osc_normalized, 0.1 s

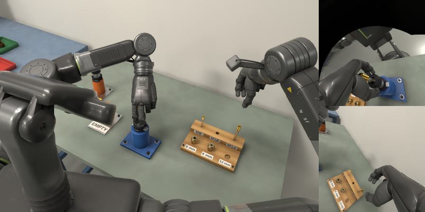R 430 -387 273, 0 1 -100, 100 9 0, 32, tips 15 23 124, 24 70 125, 6 70 126, -10 40 66, -22 39 59. L 429 -78 162, 0 0 -100, 99 14 0, 42, tips 15 -18 125, 24 -75 125, 6 -75 125, -10 -41 56, -22 -42 51. Camera -98 -203 710, 72 8 -69, 13 -99 2

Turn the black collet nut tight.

[0.000, 0.003, 0.000, 0.000, 0.000, 0.000, 0.33, 0.000, 0.000, 0.000, 0.000, 0.000, 0.000, 0.000, 0.000, 0.000, 0.000, 0.000, 0.000, 0.000, 0.000, 0.000, -0.003, -0.001, 0.001, -0.006, 0.006, 0.308, 0.02, 0.000, 0.000, 0.000, 0.000, 0.000, 0.000, 0.000, 0.000, 0.000, 0.000, -0.005, 0.020, 0.006, 0.014, 0.007]
